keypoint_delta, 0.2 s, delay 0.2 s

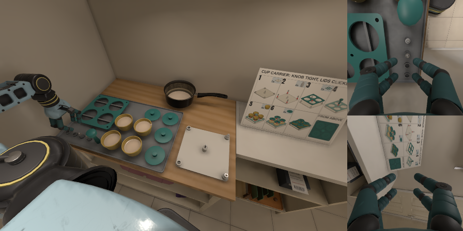R 539 383 84, 44 20 88, 9 -98 18, 36, tips 19 -26 131, 19 26 131, -19 26 131, -19 -26 131. L -469 490 377, 1 100 0, -30 0 -95, 30, tips 19 23 131, 19 -23 131, -19 -23 131, -19 23 131. Base. Head 32 49. Camera 1013, 0 75 66, 100 0 0

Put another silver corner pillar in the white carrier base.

R500500500501496501500504499t500500500i500500500m500500500r500500500 L487505498501500506497500498i500500500m500500500r500500500 B500500500
